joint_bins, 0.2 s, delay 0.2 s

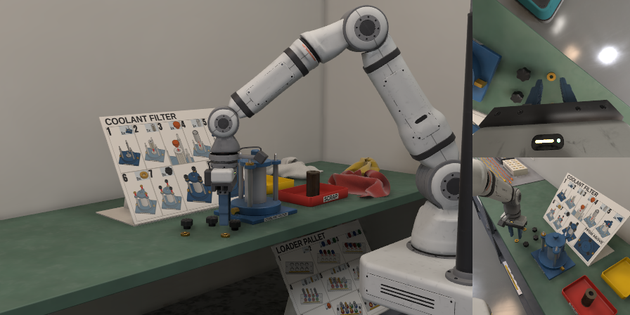R joints -48 25 104 0 51 6, 402 383 46, -1 0 -100, -66 75 1, 35. Torso joints 415. Camera -603 1277 401, 72 -67 -16, -68 -73 -1

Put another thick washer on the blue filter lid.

128 129 127 128 129 127 81 128
